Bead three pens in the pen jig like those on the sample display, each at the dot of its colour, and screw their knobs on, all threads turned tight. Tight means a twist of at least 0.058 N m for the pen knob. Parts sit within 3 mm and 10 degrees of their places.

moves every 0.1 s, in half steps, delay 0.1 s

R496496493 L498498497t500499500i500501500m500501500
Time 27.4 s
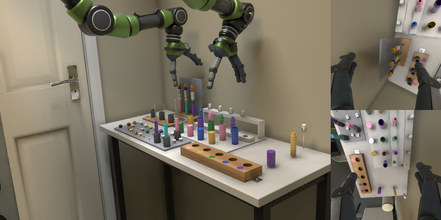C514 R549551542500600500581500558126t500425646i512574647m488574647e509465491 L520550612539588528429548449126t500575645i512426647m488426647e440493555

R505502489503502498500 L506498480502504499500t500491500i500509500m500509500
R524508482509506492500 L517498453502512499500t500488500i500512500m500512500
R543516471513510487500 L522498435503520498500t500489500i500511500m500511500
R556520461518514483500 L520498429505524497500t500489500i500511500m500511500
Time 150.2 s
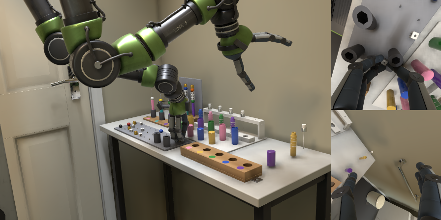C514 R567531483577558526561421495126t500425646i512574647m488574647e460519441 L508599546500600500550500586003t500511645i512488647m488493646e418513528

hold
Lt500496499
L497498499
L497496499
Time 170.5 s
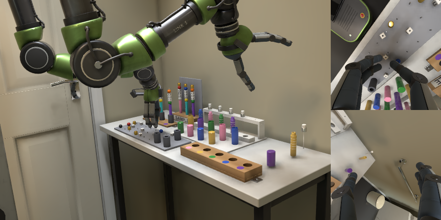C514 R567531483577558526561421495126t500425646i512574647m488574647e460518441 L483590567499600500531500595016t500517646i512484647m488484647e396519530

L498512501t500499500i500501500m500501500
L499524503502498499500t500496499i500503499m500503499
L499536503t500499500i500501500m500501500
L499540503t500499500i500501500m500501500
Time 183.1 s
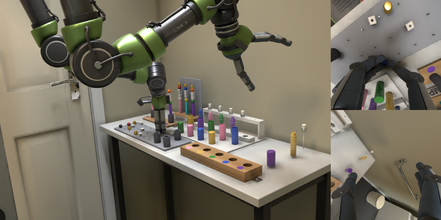C514 R567531483577558526561421495126t500425646i512574647m488574647e460518441 L489599576500600502502498600005t500512646i512490648m488489648e410515535

Lt500495498i500504498
Li500503499m500501498
L497502499
L497504499t500496499m500503499
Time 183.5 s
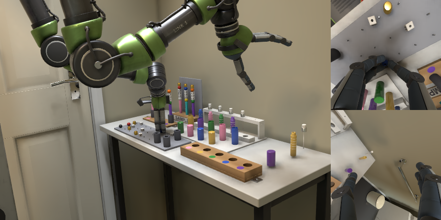C514 R567531483577558526561421495126t500425646i512574647m488574647e460519441 L489599576500600502502498600004t500512646i512491647m488490647e410515535

hold
hold
L497500499
L497498499t500496498
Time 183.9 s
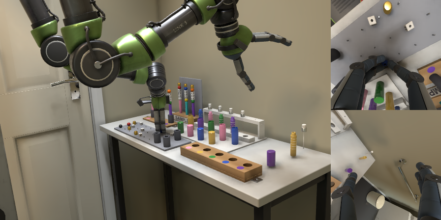C514 R567531483577558526561421495126t500425646i512574647m488574647e460518441 L489599576500600502502498600004t500512646i512491647m488490647e410515535

L497496499
L497494499
hold
L499494498
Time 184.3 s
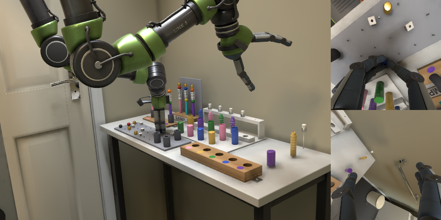C514 R567531483577558526561421495126t500425646i512574647m488574647e460519441 L489599576500600502502498600004t500511645i512490647m488490647e410515534

hold
hold
hold
L498478501
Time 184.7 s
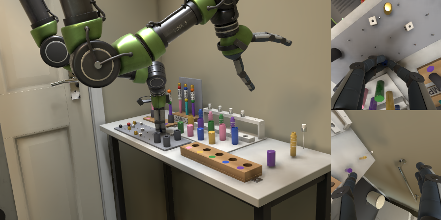C514 R567531483577558526561421495126t500425646i512574647m488574647e460519441 L489599576500600502502498600004t500511645i512490647m488490647e410515534

L498456504
L498426523
L496408545
L497400572502500499500
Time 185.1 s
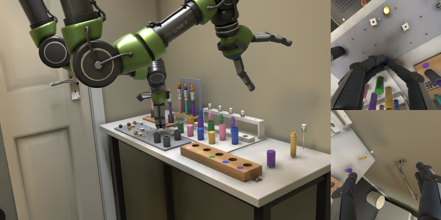C514 R567531483577558526561421495126t500425646i512574647m488574647e460519441 L489591578500600502502498600004t500511645i512490647m488490647e408516534

L497400590504500499500
L499402601
L498404606504500499500
L498406609506500498500
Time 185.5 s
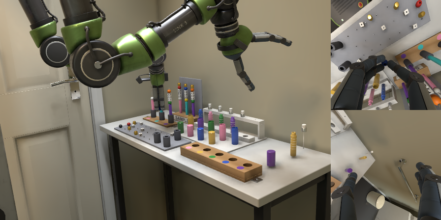C514 R567531483577558526561421495126t500425646i512574647m488574647e460519441 L489577590501600503502497600004t500511645i512490647m488490647e409515537

L497412612
L496424615506500498500
L498440614
L497460598504500499500
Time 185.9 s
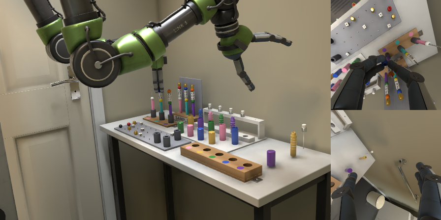C514 R567531483577558526561421495126t500425646i512574647m488574647e460519441 L489562610502600506502494600004t500511645i512490647m488490647e415512546

L498478573
L497490543
L498494523
hold
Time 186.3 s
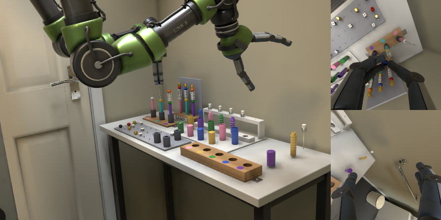C514 R567531483577558526561421495126t500425646i512574647m488574647e460519441 L489558622502600507502493600004t500511645i512490647m488490647e417510551

L498496504502500499500
L498498501
hold
hold
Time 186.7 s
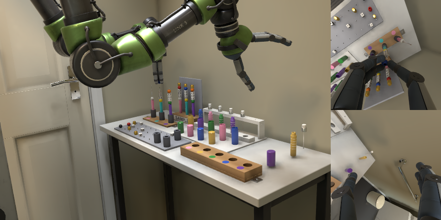C514 R567531483577558526561421495126t500425646i512574647m488574647e460519441 L489558623502600508502492600004t500511645i512490647m488490647e417509551

hold
L498506504502500499500
L497514507504500499500
L497520509
L498520508504500499500
